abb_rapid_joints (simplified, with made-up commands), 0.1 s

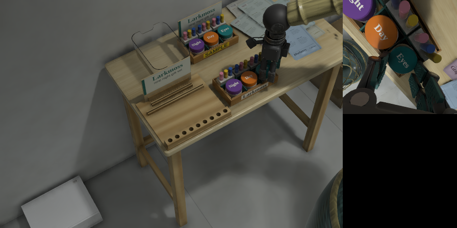R joints 119 30 52 106 -69 -63 16, 718 -89 62, 0 0 -100, 72 -69 -1, 53. Torso joints 442. Camera -190 521 1324, 56 -16 -81, -35 -93 -6
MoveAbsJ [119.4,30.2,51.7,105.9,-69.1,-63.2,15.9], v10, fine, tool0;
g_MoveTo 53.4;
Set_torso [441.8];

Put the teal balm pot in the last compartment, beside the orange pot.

g_MoveTo 68.4;
